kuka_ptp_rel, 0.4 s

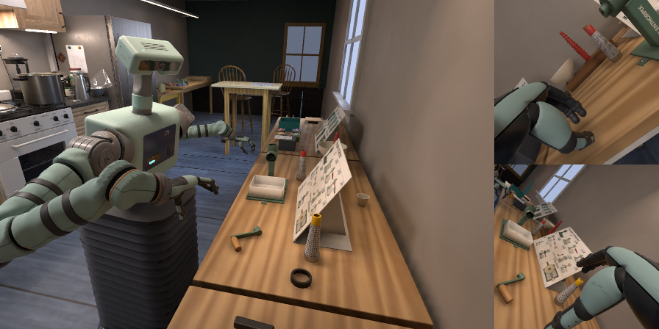R joints 6 73 23 125 137 -68 -10, 395 -261 258, 19 43 -88, 46 76 47, 81, tips 13 -10 103, 18 89 104, 3 90 105. L joints -42 39 52 109 102 -46 -20, 241 625 79, 38 9 -92, -90 -20 -39, 21, tips 13 -22 104, 20 -56 105, 5 -56 105. Torso joints 214. Base. Camera 686 -781 598, -29 88 -37, 95 32 2

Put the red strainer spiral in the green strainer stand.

R: PTP_REL {A1 -0.14, A2 -0.15, A3 0.15, A4 -0.25, A5 0.26, A6 -0.27, A7 -0.24}
L: PTP_REL {A1 -0.14, A2 -0.08, A3 -0.02, A4 0.40, A5 -0.37, A6 0.14, A7 0.32}
L: GRIP(21.3)
SET_base({forward -21.2, left 89.0, turn_left 2.10})
